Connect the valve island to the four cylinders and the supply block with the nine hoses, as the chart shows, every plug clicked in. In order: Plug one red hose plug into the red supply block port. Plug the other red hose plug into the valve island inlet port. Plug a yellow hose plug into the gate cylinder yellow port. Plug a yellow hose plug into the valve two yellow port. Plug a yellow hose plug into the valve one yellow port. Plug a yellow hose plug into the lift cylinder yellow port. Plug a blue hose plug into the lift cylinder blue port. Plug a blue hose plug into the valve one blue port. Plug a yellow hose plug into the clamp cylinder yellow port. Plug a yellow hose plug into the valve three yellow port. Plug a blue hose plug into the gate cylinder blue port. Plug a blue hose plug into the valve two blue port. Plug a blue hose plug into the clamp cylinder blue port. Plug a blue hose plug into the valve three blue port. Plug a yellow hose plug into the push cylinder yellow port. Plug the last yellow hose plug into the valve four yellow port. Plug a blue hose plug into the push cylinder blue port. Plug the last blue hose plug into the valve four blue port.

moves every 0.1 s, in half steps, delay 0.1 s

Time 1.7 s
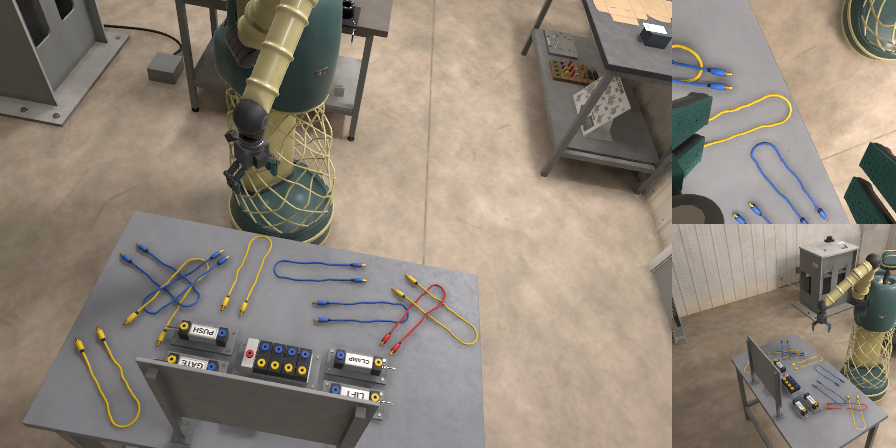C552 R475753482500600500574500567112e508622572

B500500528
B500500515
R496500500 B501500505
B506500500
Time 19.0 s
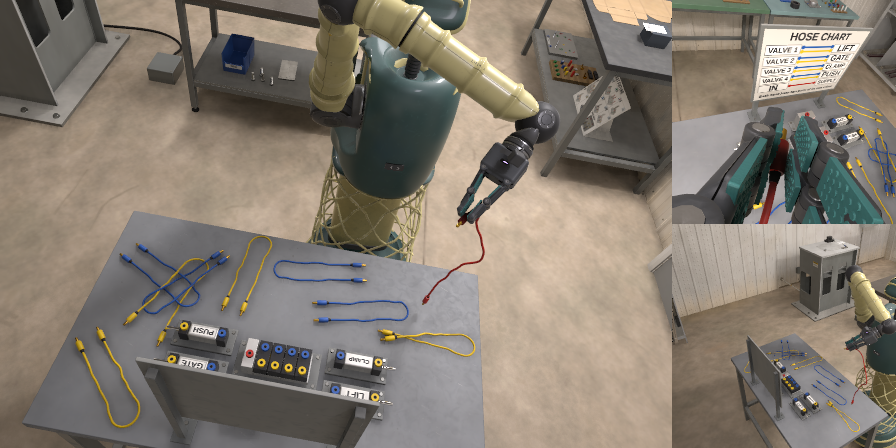C552 R589683408445556438425500567014e518622498

hold
hold
hold
hold
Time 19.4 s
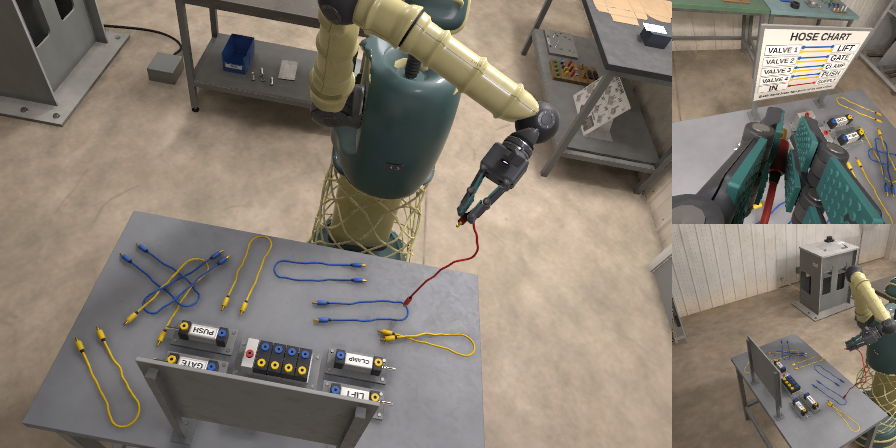C552 R589683408445556438425500567014e518622498

hold
hold
hold
hold
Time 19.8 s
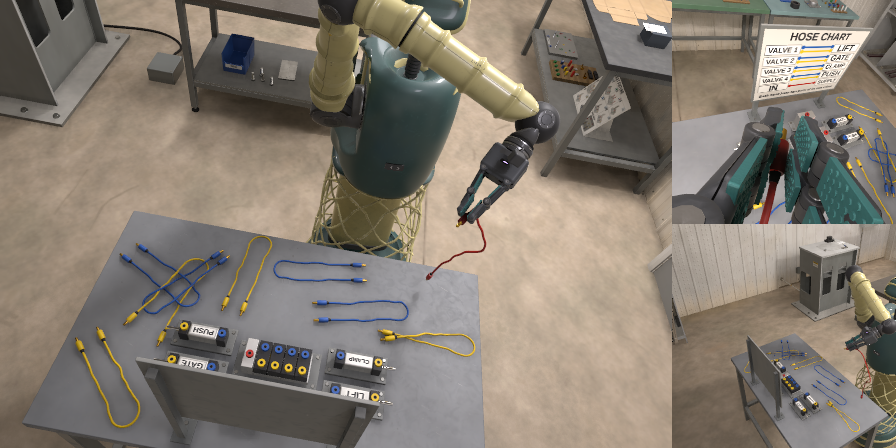C552 R589683408445556438425500567014e518622498

hold
hold
hold
hold
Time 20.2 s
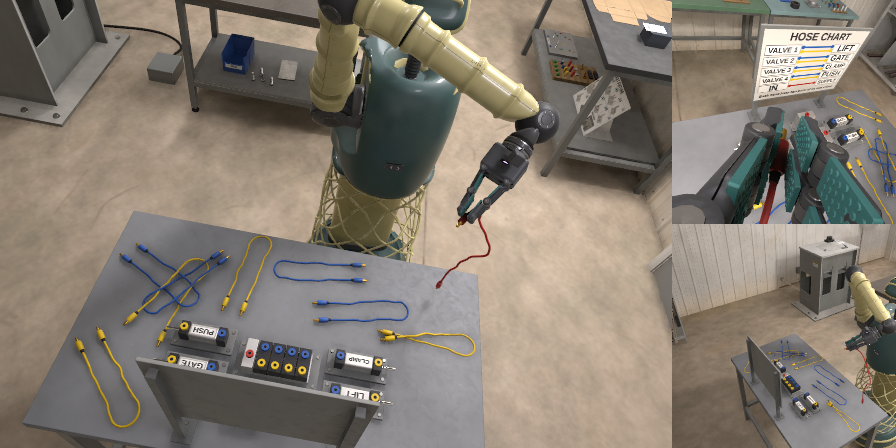C552 R589683408445556438425500567014e518622498

hold
hold
hold
hold
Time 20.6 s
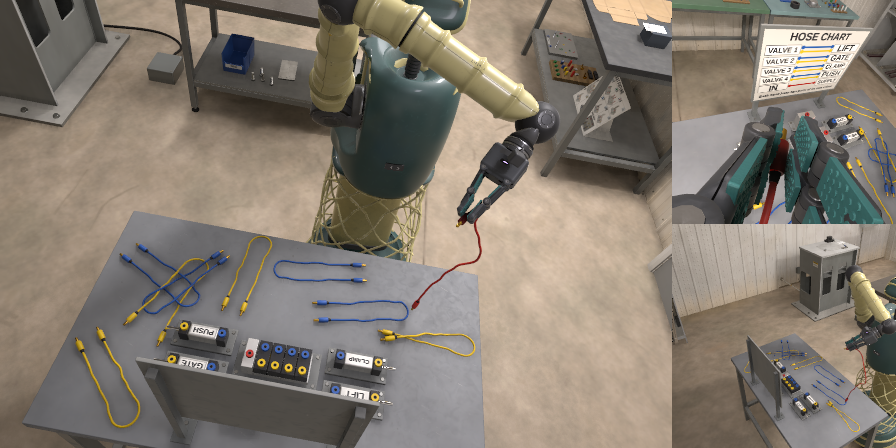C552 R589683408445556438425500567014e518622498

hold
hold
hold
hold
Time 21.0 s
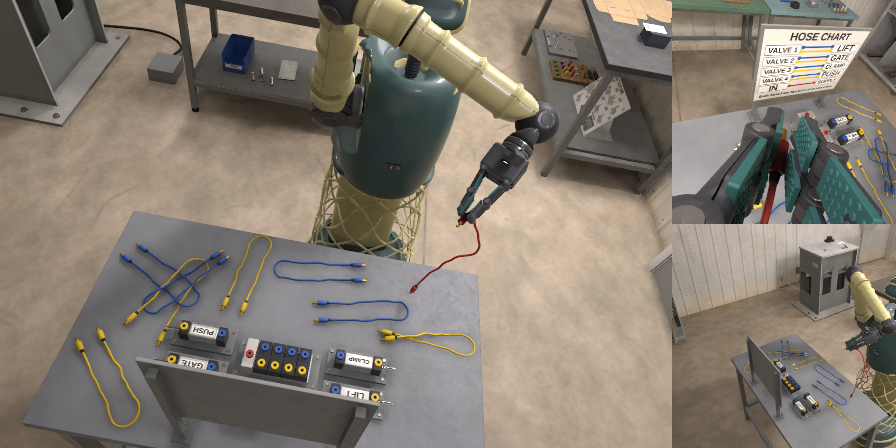C552 R589683408445556438425500567014e518622498

hold
hold
hold
hold
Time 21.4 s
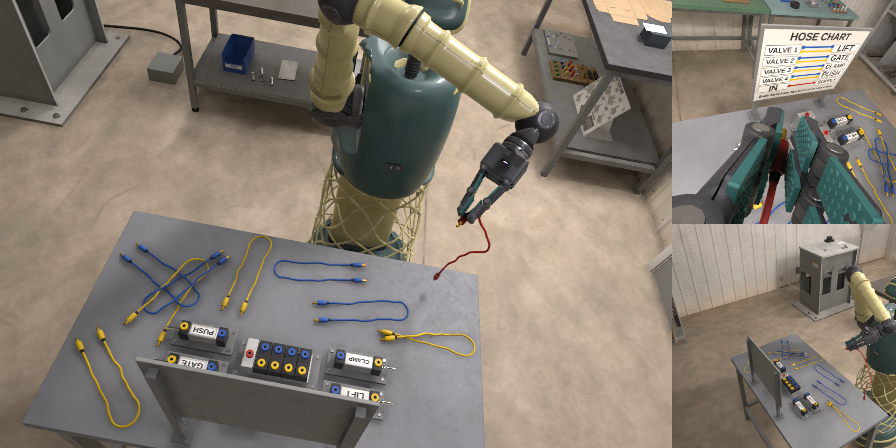C552 R589683408445556438425500567014e518622498

hold
hold
hold
hold
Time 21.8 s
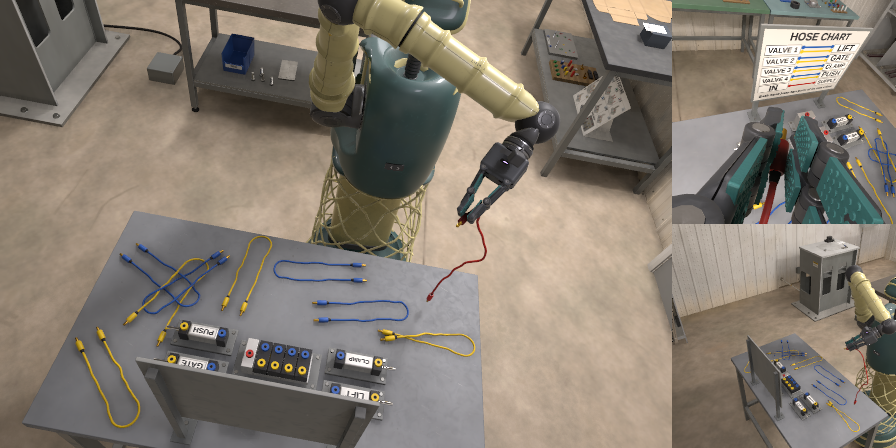C552 R589683408445556438425500567014e518622498

hold
hold
hold
hold
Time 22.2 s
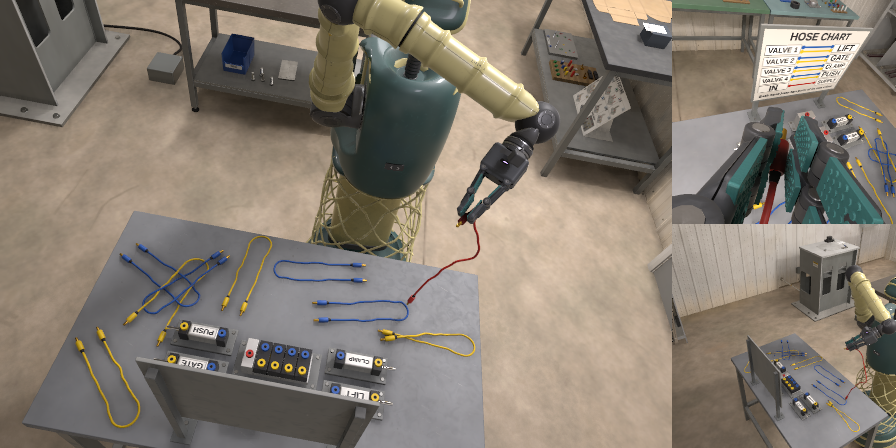C552 R589683408445556438425500567014e518622498

hold
hold
hold
hold
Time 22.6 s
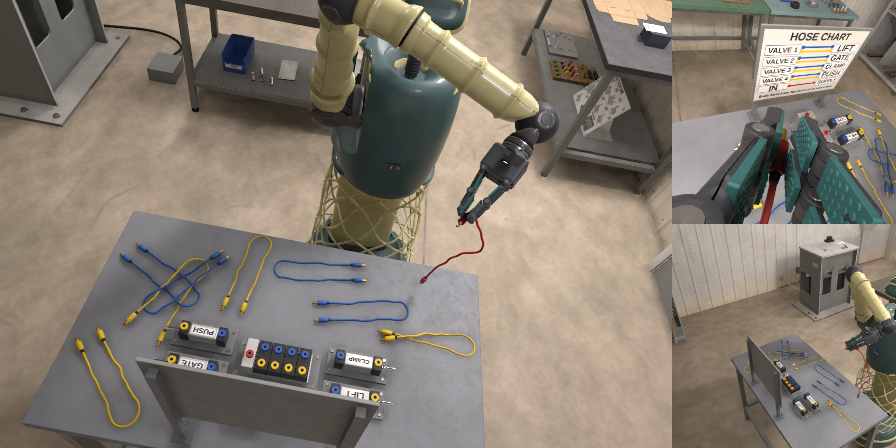C552 R589683408445556438425500567014e518622498

hold
hold
hold
hold
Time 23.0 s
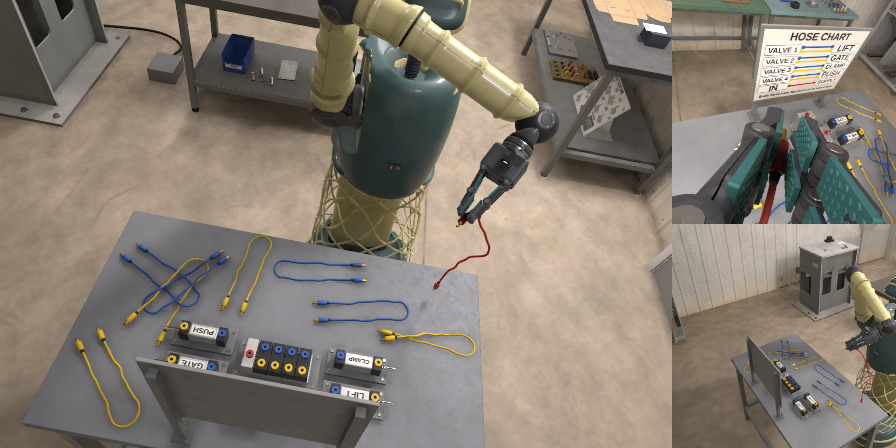C552 R589683408445556438425500567014e518622498

hold
hold
hold
hold
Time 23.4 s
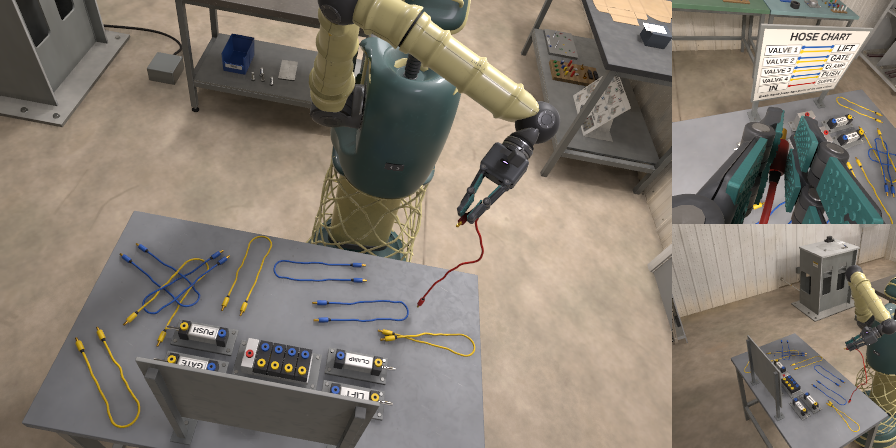C552 R589683408445556438425500567014e518622498

hold
hold
hold
hold
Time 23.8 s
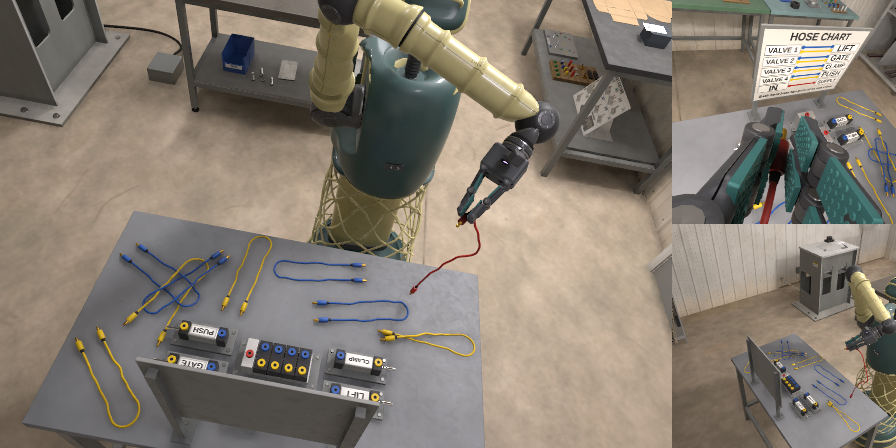C552 R589683408445556438425500567014e518622498

hold
hold
hold
hold
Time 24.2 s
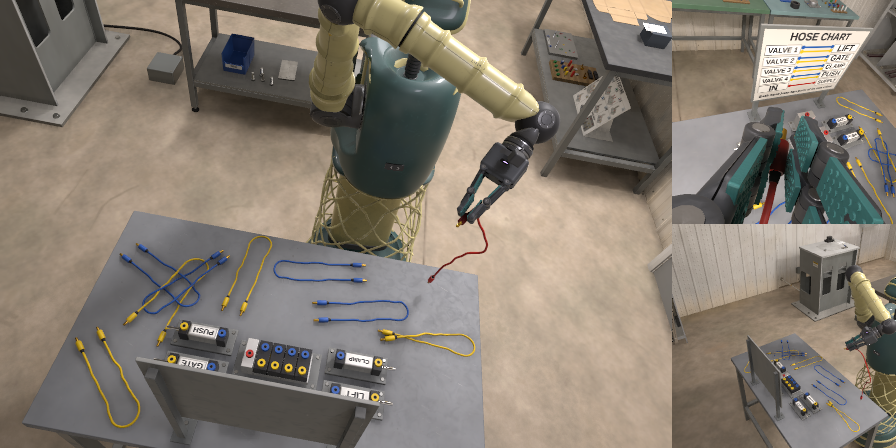C552 R589683408445556438425500567014e518622498

hold
hold
hold
hold
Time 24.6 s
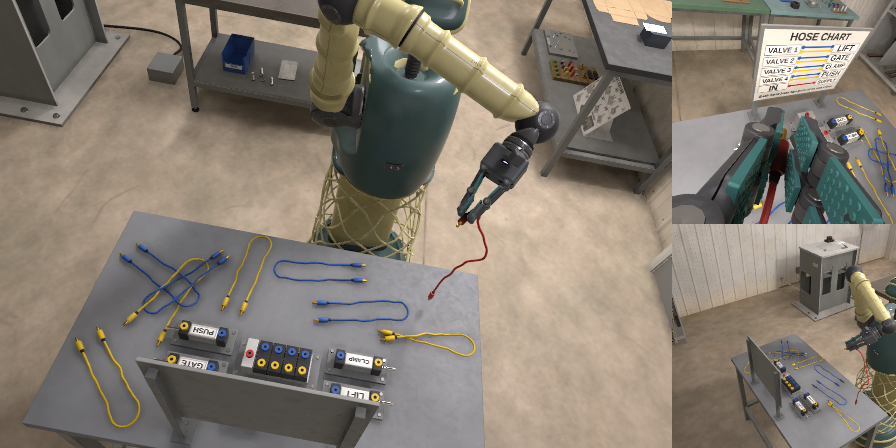C552 R589683408445556438425500567014e518622498

hold
hold
hold
hold
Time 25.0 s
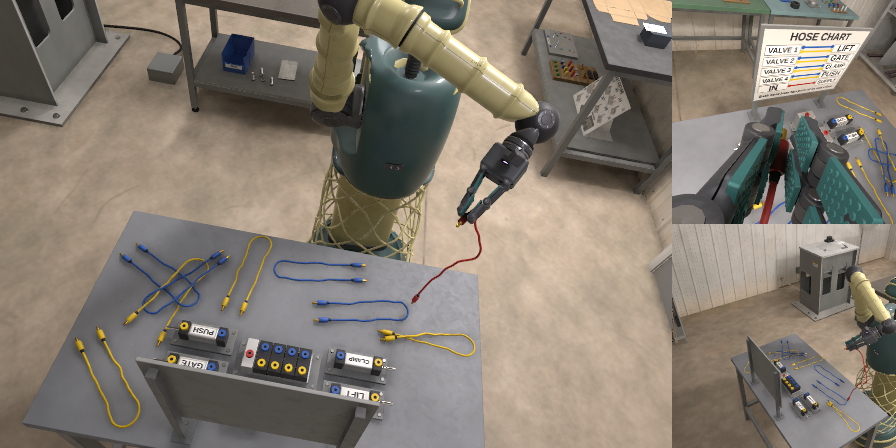C552 R589683408445556438425500567014e518622498

hold
hold
hold
hold
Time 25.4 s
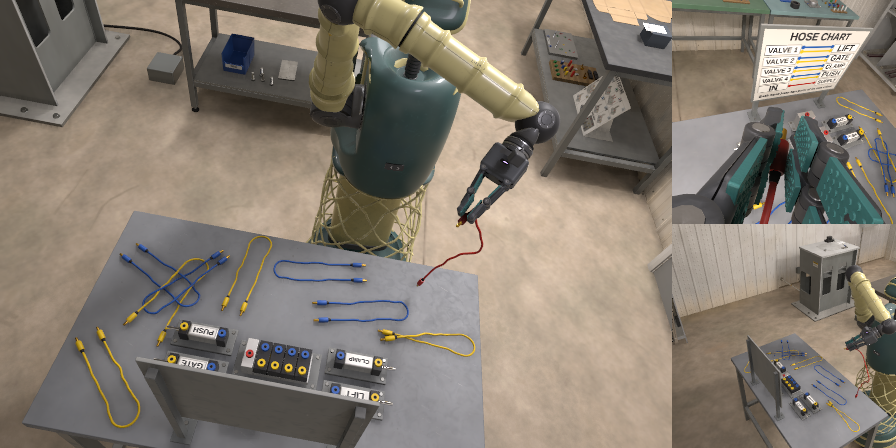C552 R589683408445556438425500567014e518622498

hold
hold
hold
hold
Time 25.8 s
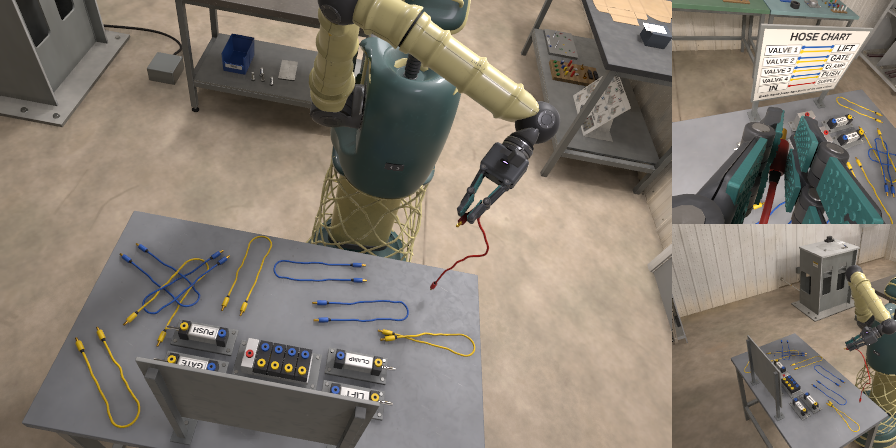C552 R589683408445556438425500567014e518622498

hold
hold
hold
hold
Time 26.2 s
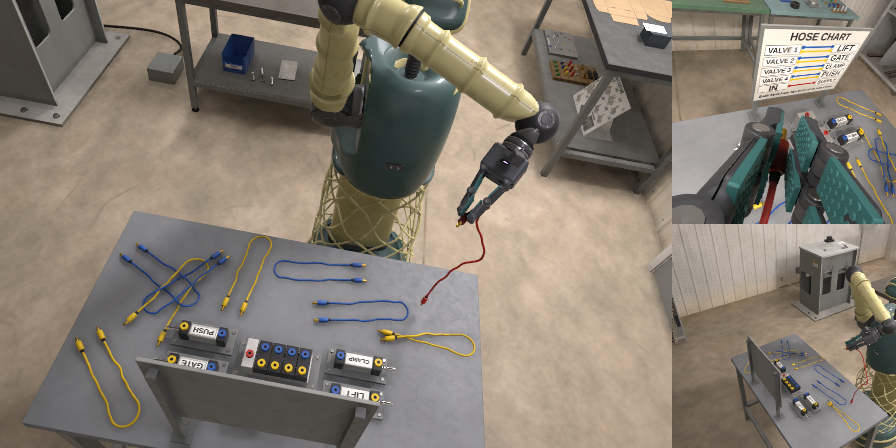C552 R589683408445556438425500567014e518622498

hold
hold
hold
hold
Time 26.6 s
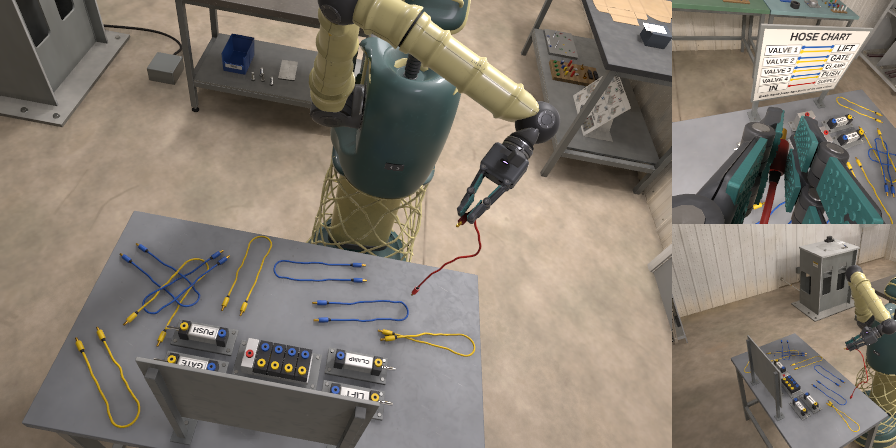C552 R589683408445556438425500567014e518622498

hold
hold
hold
hold
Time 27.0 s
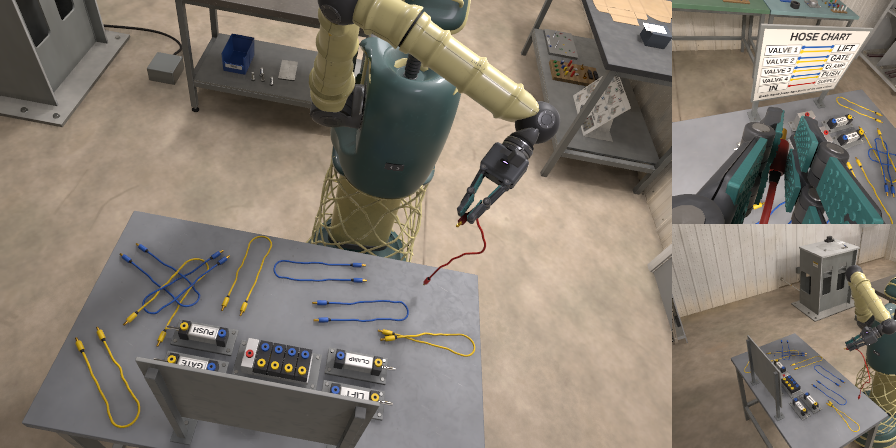C552 R589683408445556438425500567014e518622498

hold
hold
hold
hold
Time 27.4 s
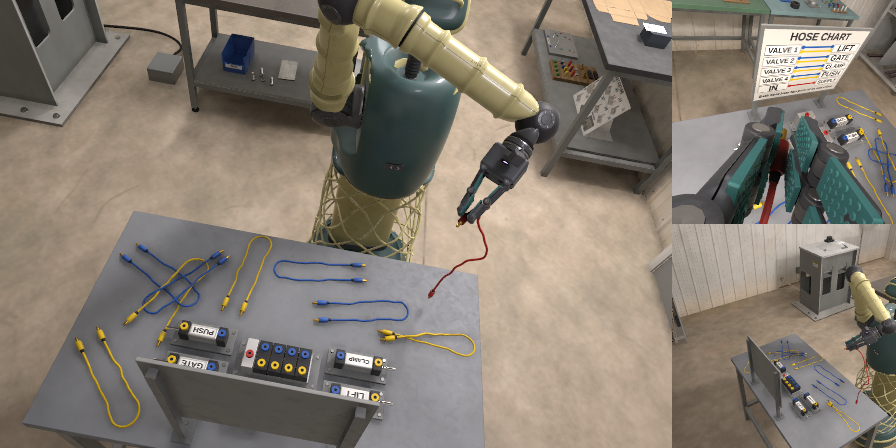C552 R589683408445556438425500567014e518622498

hold
hold
hold
hold
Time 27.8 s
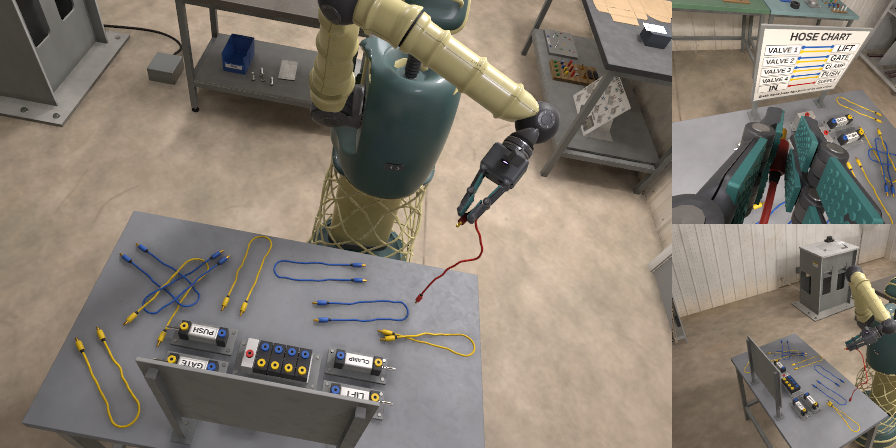C552 R589683408445556438425500567014e518622498

hold
hold
hold
hold
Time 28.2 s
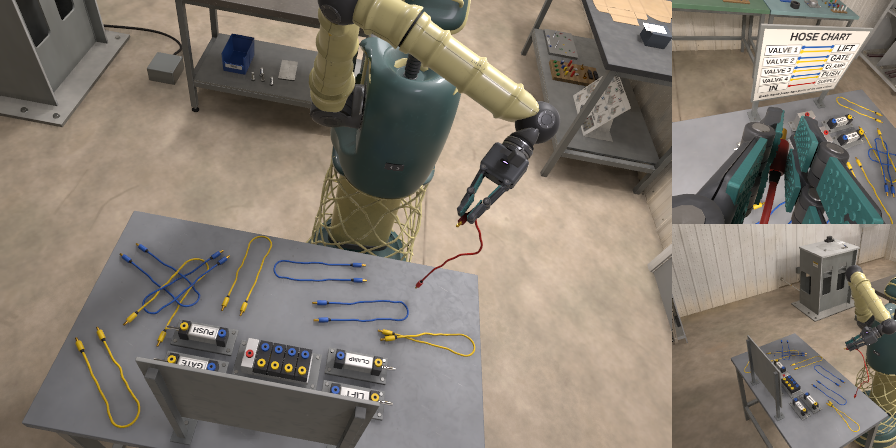C552 R589683408445556438425500567014e518622498

hold
hold
hold
hold
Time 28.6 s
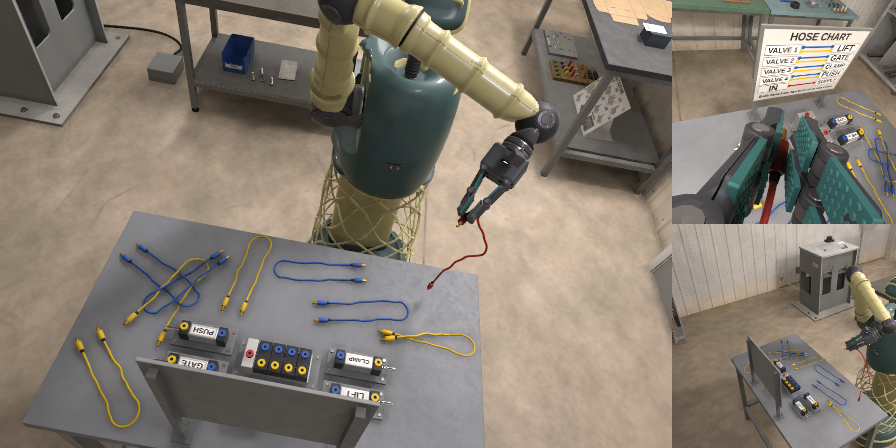C552 R589683408445556438425500567014e518622498

hold
hold
hold
hold
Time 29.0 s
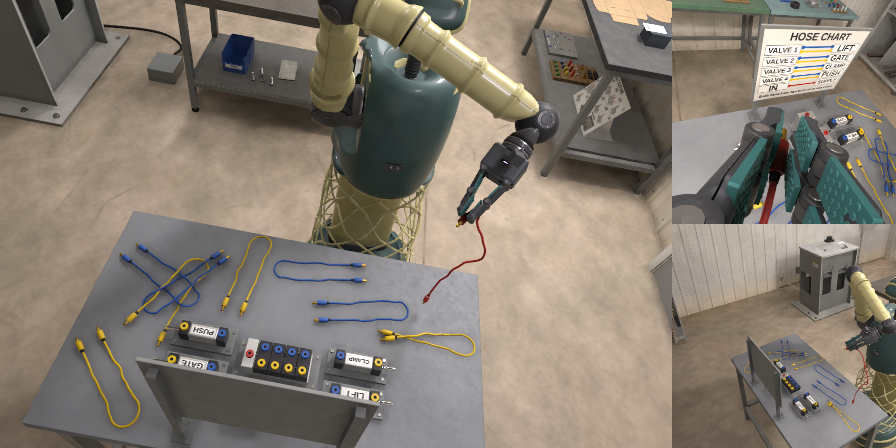C552 R589683408445556438425500567014e518622498

hold
hold
hold
hold
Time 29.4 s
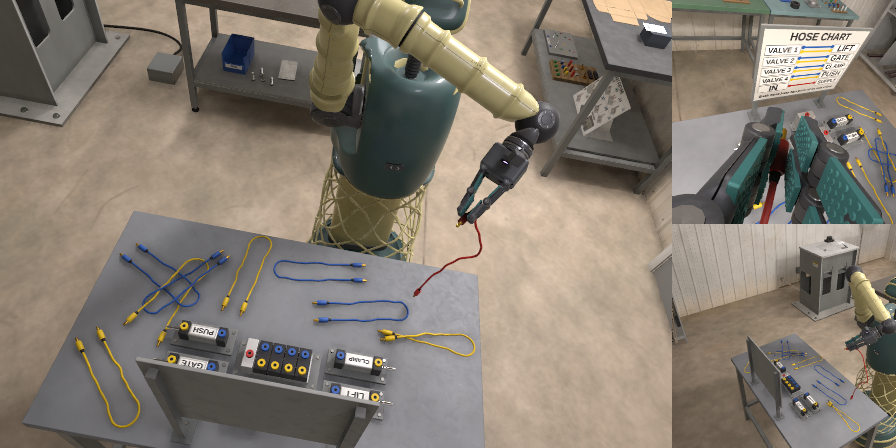C552 R589683408445556438425500567014e518622498

hold
hold
hold
hold
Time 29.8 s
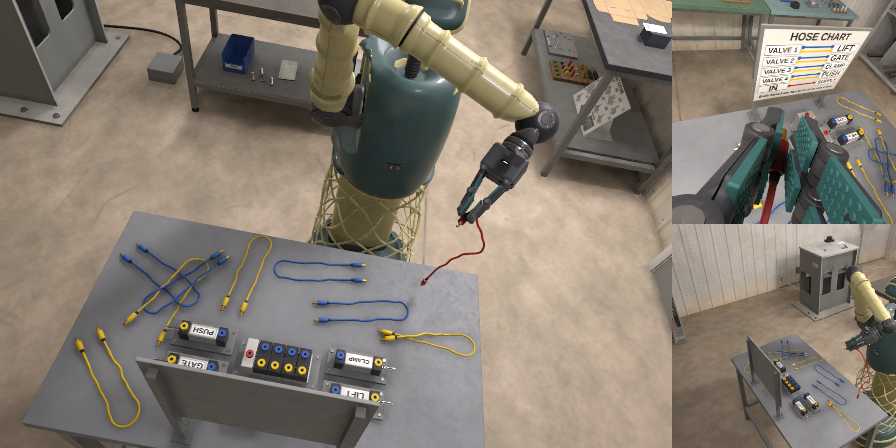C552 R589683408445556438425500567014e518622498

hold
hold
hold
hold
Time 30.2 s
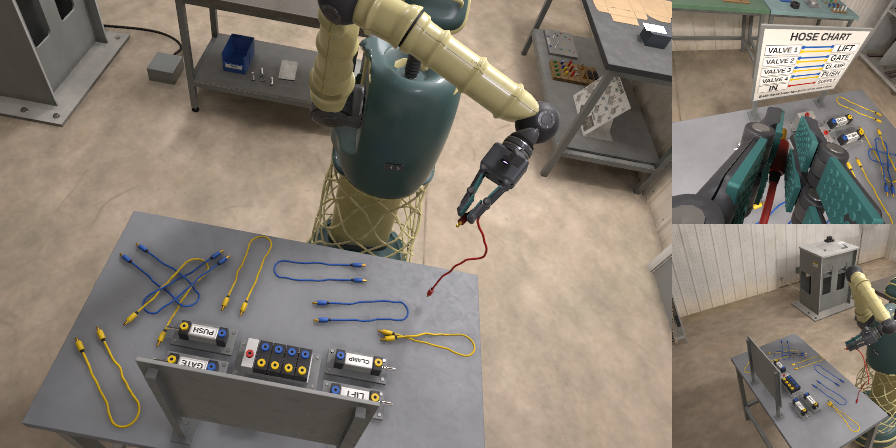C552 R589683408445556438425500567014e518622498

hold
hold
hold
hold
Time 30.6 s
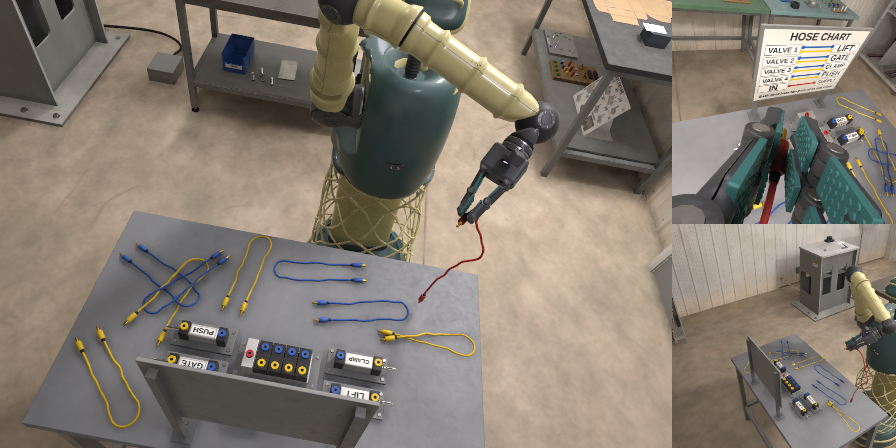C552 R589683408445556438425500567014e518622498

hold
hold
hold
hold
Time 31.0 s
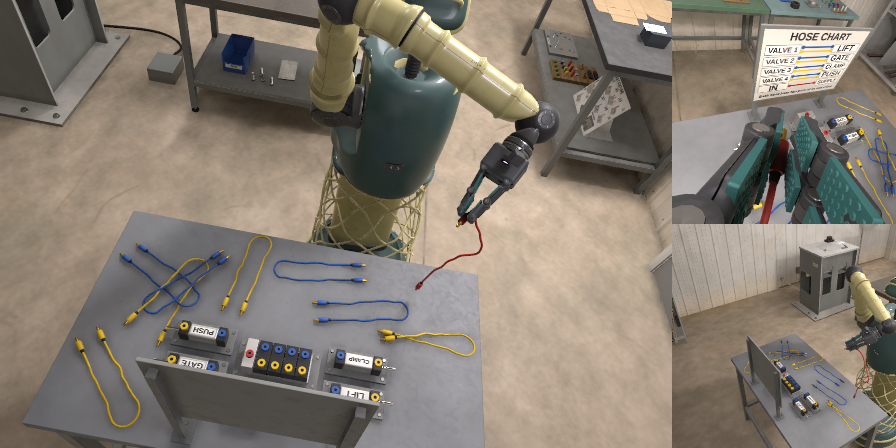C552 R589683408445556438425500567014e518622498

hold
hold
hold
hold
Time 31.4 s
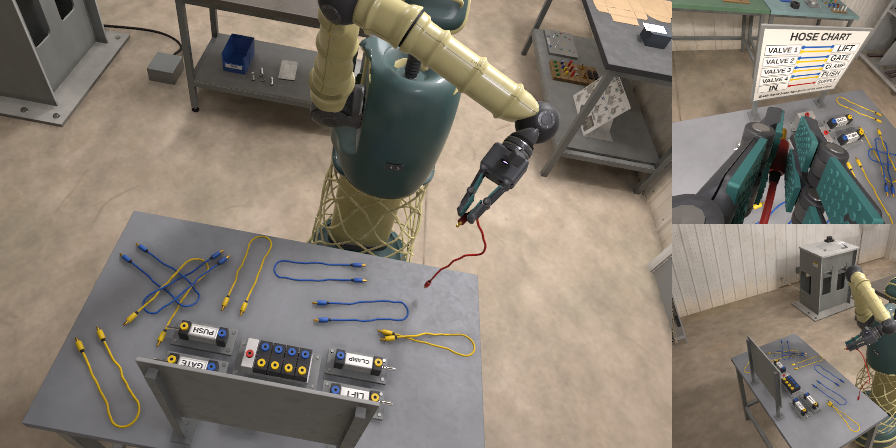C552 R589683408445556438425500567014e518622498

hold
hold
hold
hold
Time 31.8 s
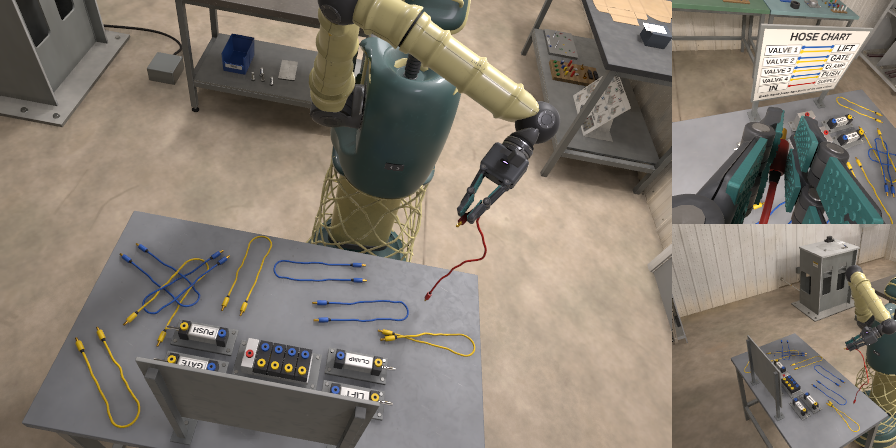C552 R589683408445556438425500567014e518622498

hold
hold
hold
hold
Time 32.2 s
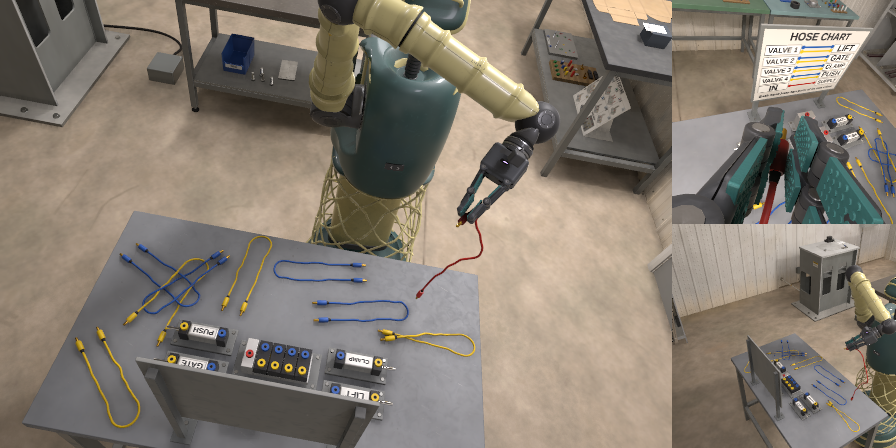C552 R589683408445556438425500567014e518622498

hold
hold
hold
hold
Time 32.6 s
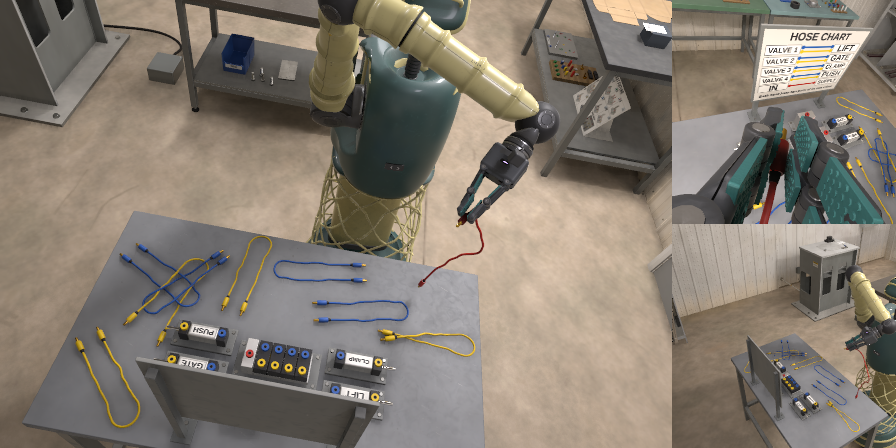C552 R589683408445556438425500567014e518622498

hold
hold
hold
hold
